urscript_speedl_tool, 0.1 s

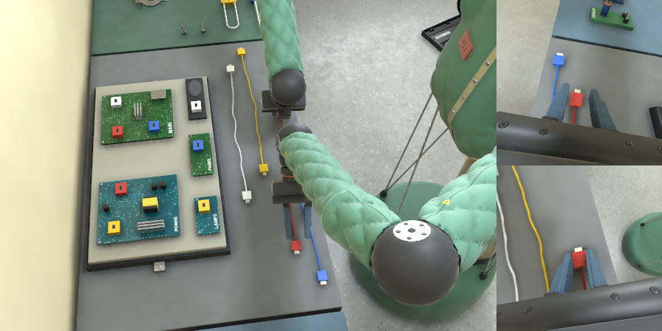R 81 1102 954, -3 91 42, 100 0 6, 21. L 108 1077 565, 3 64 -77, -100 0 -4, 32. Base. Camera 1131, 0 82 57, 100 1 0

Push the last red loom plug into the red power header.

speedl(in_tool([0.003, 0.008, -0.034, 0.00, -0.76, 0.00]), a=5) # right
rq_move(255) # right
speedl(in_tool([0.003, -0.004, 0.003, 0.00, 0.00, 0.00]), a=5) # left
rq_move(182) # left
set_base([0.000, 0.000, 0.00])
